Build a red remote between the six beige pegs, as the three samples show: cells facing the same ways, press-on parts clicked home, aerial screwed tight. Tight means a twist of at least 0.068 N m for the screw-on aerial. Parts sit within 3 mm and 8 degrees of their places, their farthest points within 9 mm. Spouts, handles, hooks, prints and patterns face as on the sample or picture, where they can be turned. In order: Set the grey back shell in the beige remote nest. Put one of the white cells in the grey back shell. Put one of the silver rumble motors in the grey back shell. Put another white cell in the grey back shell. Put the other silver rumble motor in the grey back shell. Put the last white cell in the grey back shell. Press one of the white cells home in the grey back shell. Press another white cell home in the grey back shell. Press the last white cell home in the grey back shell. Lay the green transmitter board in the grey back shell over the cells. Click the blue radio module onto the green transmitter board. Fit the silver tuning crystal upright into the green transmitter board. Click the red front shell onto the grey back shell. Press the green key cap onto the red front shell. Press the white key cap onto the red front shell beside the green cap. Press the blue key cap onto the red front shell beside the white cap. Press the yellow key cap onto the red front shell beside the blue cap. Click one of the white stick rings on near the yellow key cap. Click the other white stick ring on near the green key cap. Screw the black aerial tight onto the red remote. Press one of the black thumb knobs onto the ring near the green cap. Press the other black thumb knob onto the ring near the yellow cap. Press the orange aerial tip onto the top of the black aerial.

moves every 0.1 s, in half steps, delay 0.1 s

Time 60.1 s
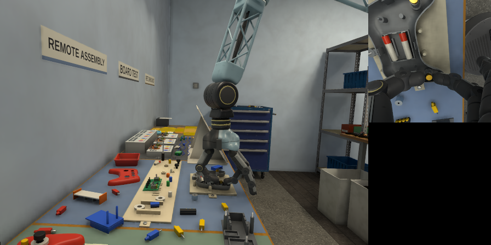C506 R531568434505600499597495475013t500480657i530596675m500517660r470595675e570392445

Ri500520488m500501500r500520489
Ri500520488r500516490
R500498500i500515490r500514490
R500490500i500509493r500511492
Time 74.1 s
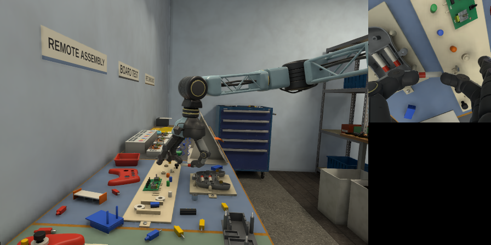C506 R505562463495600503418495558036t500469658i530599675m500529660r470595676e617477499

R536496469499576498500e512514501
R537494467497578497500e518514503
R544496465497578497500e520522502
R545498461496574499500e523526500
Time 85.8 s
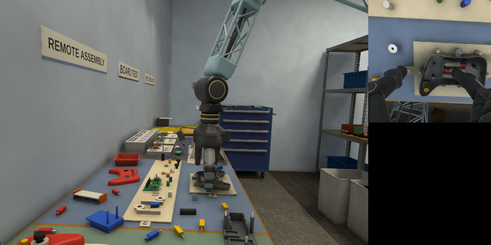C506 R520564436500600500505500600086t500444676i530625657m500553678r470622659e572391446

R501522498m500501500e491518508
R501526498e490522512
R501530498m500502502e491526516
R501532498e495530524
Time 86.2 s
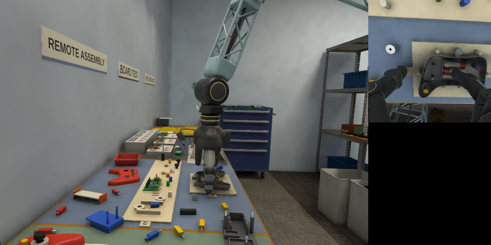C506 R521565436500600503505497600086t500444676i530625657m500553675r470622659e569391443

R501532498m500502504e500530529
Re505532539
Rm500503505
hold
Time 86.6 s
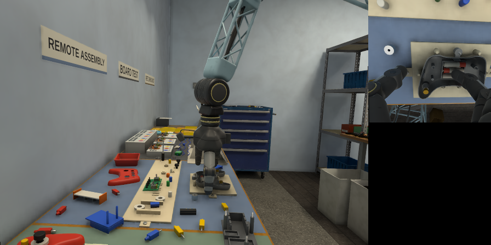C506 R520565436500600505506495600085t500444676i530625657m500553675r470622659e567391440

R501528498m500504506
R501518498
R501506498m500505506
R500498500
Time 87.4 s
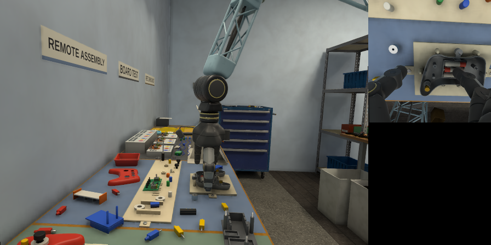C506 R520563436500600501505499600090t500444676i530625657m500557682r470622659e571390444

R484504499m500497497e502514515
R492510500e495514509
R496512499m500499499e491510502
R498514499m500499499e490510499
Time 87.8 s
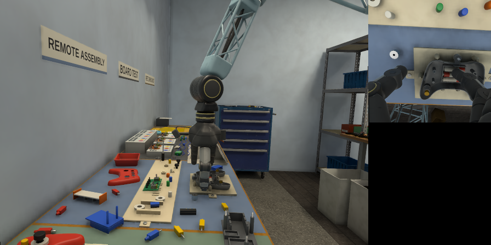C506 R517563436500600500505500600087t500444676i530625657m500555679r470622659e571392447

R500518500e489514501
R500520500e491516503
R501524498e491520508
R499528498e492524512
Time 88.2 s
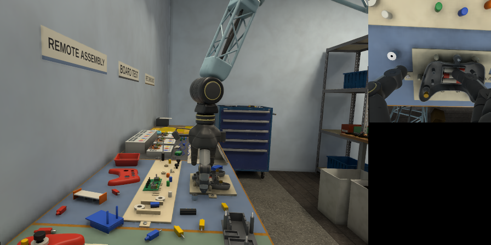C506 R517565436500600502505498600087t500444676i530625657m500554676r470622659e569393445

R499532498m500499503e494528519
R501532498e498530527
Rm500499505e506530537
hold
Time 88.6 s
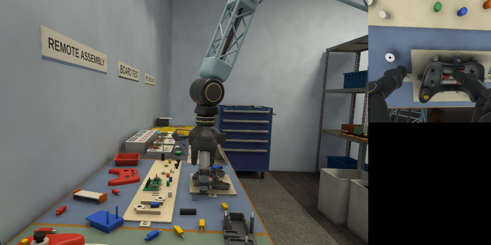C506 R517565436499600505506495600087t500444676i530625657m500554675r470622659e567392441

Rm500499506
hold
R501526498
R501516498m500499505
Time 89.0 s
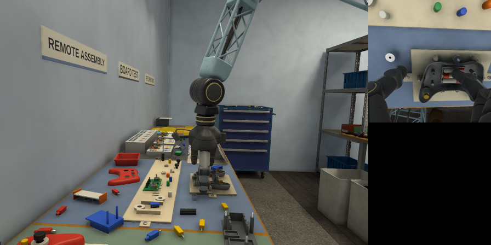C506 R517565436500600506506494600087t500444676i530625657m500554677r470622659e566392440

R501504498
R500496500
R500490500
R500484500
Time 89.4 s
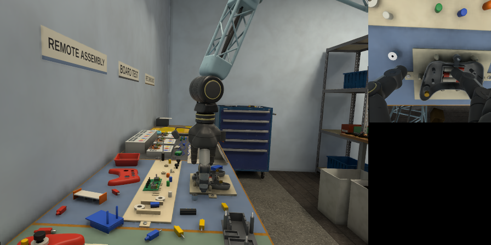C506 R517563436500600502505498600086t500444676i530625657m500554681r470622659e570392444

R498476499m500500498
R487472500m500501497e522492519
R468472503m500501497e512502516
R439480509501500496500e494520513
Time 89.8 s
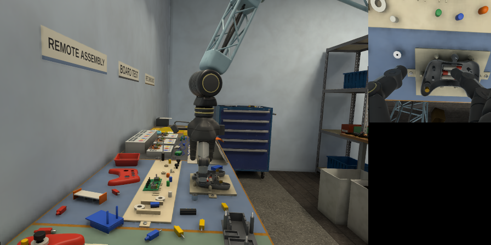C506 R514558436500600500505500600086t500444676i530625657m500553679r470622659e574390447

R413490512502498494500
R392498512500498492500
R387498515500498492500e451564502
R392500512502500494500e449564495
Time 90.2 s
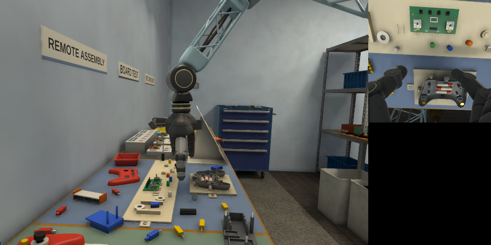C506 R494556439505600500504499600087t500444676i530625657m500554678r470622659e566400449

R407504512503500497500e455558491
R431512509502500499500e463550491
R455516505502498499500
hold
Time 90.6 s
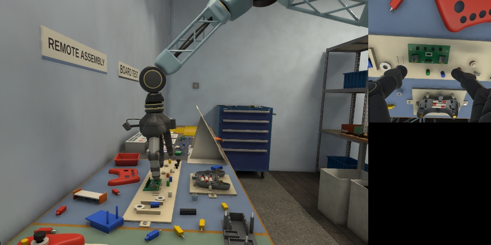C506 R480558440508600501504498600087t500444676i530625657m500554678r470622659e560409448

R494504498
R500500500
hold
R500504500
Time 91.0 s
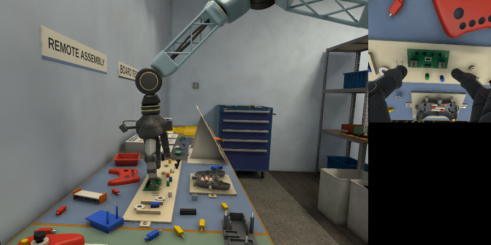C506 R478558441508600502503498600087t500444676i530625657m500554678r470622659e558412447

R499514496
R500526494
R499532496501500502500
R499530498
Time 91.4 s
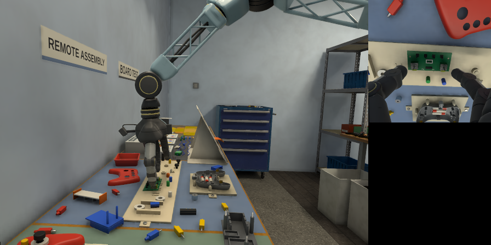C506 R478562440508600502503498600087t500444676i530625657m500554678r470622659e557413446

R501522498
R501516498
R500508500
hold
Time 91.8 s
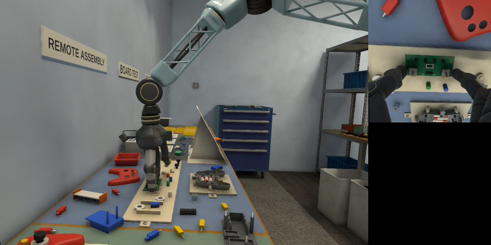C506 R478566440507600503503497600087t500444676i530625657m500554678r470622659e555416446

hold
Rr500502498
Rt500503500m500496500
Rt500507500m500495500
Rt500509497r500503497
Rt500504500m500495500
Rt500499500m500498500
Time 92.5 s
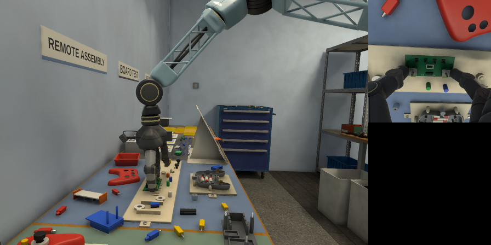C506 R478566440507600503503497600079t500448676i530625657m500551678r470621660e555416446

Rt500502501i500497503m500491499r500502498
Rt500508500i500493506m500486498r500498502
Rt500511499i500493506m500485498r500494505
R502488501t500512499i500492506m500484498r500492506
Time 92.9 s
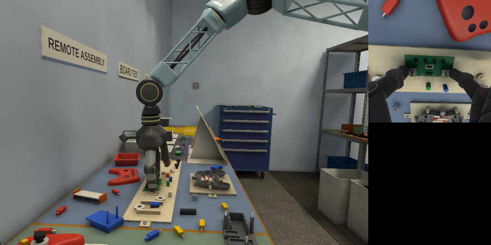C506 R478566440507600503503497600077t500448676i530623659m500548678r470620662e555416446

R506474502t500512499i500492506r500492506e513482506
R528464504i500492506r500494504e526462510
R557468511500502500500i500492505r500494504e539448516
R584474519499502502500i500492505r500495503e551436517
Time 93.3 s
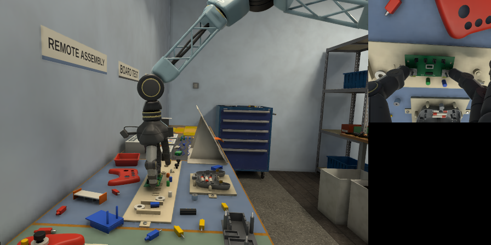C506 R480562440507600503503497600076t500449676i530613666m500548678r470611668e558412447

R604482520499502504500i500492505r500494503e559432519
R615486521500500506500i500492505r500495503e563432519
R615488519500500506500i500493504r500495503e564436517
R609490520498502506500r500495503
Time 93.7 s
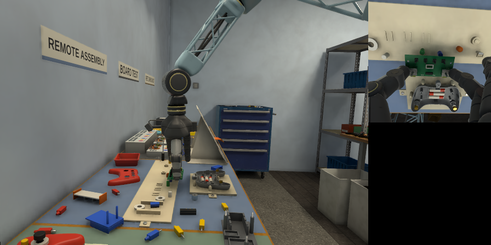C506 R499558444503600503504497600076t500449676i530603672m500548678r470604672e569398450

R599492519499502504500
R577500514
R553510510500500500500i500498501r500499500
R529512507
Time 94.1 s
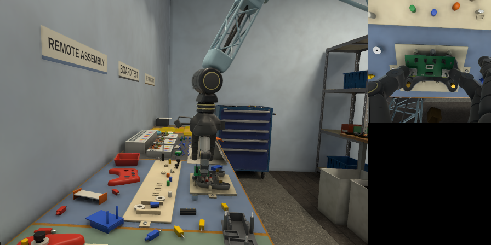C506 R519557448499600503505497600076t500449676i530599675m500548678r470600675e579388451

hold
Rr500498501
hold
hold
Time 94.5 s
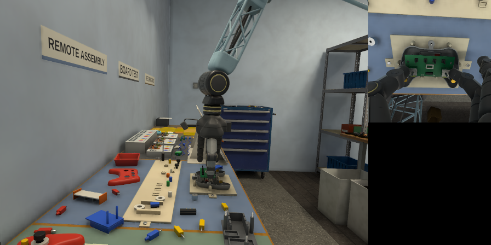C506 R523558448499600503505497600076t500449676i530598675m500548678r470599675e579388451

R500506500e502506509
R499512502e499512510
R499516504e494512507
R499514502499500502500
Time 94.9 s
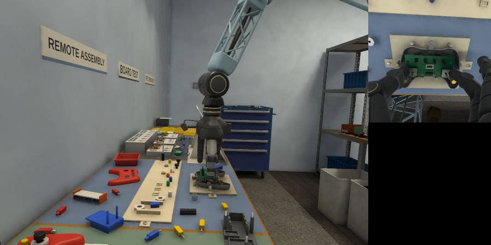C506 R523560449500600503505497600076t500449676i530598675m500548678r470597676e579389452

R500510500
R502510501
R500508500
R500506500
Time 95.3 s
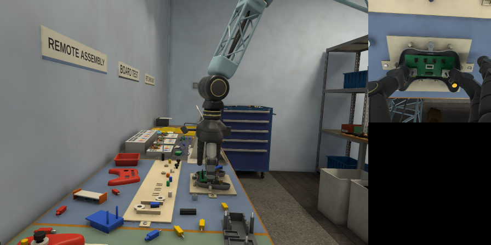C506 R523562449499600502505498600076t500449676i530598675m500548678r470597676e577391452

R500504500
R500504500
hold
hold
R500500500
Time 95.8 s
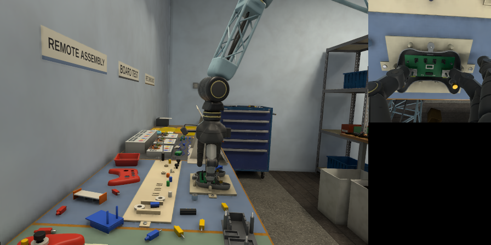C506 R523563449499600502505498600076t500449676i530598675m500548678r470597676e577391452

hold
hold
hold
R500500500
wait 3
Rt500510499i500499500m500486498r500499500
Rt500504500m500494500
Rt500499500i500501500m500501500r500501500
Ri500501500r500501500
Rt500499500
Rt500499500m500501500
Rt500493500i500526482m500496500r500527482
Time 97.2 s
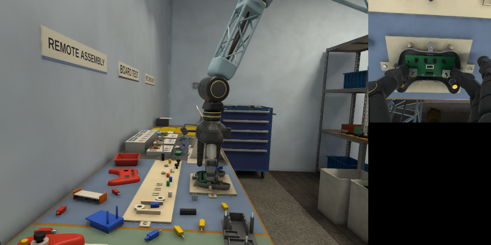C506 R523563449499600502505498600079t500448676i530598676m500550678r470597676e577391452

Rt500497500i500522485m500490499r500523485
Rt500502500i500510493m500485499r500510493
R501494498t500502500i500493504m500490499r500495503
R499486498t500505500i500492505m500491498r500492506
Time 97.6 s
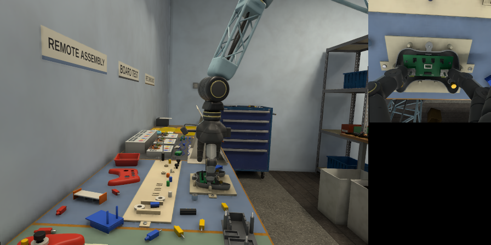C506 R523563449499600502505498600077t500445676i530616664m500546678r470615664e577391452

R497472495t500504500i500492505m500494498r500492505
R492462491t500505500i500494504r500492505
R483466480500492500500t500508500m500489498r500495503
R472480467501480498500t500511499i500494504m500485497r500493504
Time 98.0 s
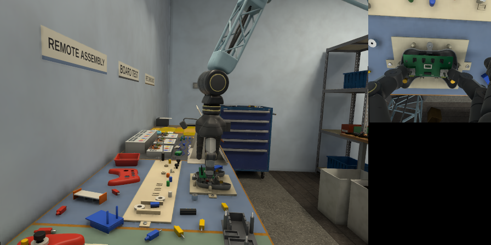C506 R522557448499600503505498600077t500445676i530606670m500545677r470606671e580388451

R463494456501468498500i500492504r500493503e483510493
R458502452502462501500t500511499i500492504m500485496r500494503e477516493
R456506452502456501500i500494503r500494503
R456508450502450501500i500496502
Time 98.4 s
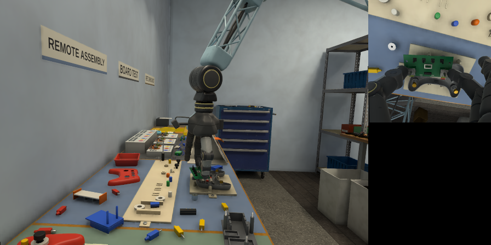C506 R514556439498600503482497598076t500446676i530598675m500545676r470599674e577388449

R458510452502446501500
R460510453500444500500e477528501
R459508455500444500500e480530504
R461508455501446502500e480528503
